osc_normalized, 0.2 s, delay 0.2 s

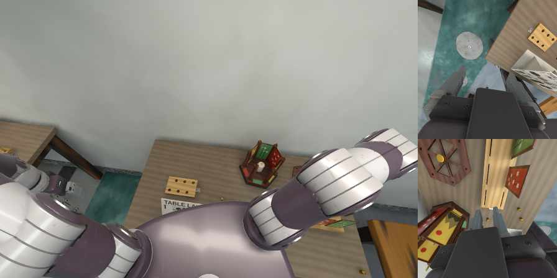R 142 -519 217, 2 0 -100, -100 4 -2, 26. L 279 419 406, -1 -1 -100, 0 -100 1, 94. Base. Camera 11 -15 1015, 55 -12 -83, -21 -98 0

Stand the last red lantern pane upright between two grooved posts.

[-0.191, -0.081, -0.058, 0.012, -0.005, -0.150, 0.44, -0.003, -0.001, 0.001, 0.000, 0.000, 0.000, -1.00, 0.000, 0.000, 0.000]
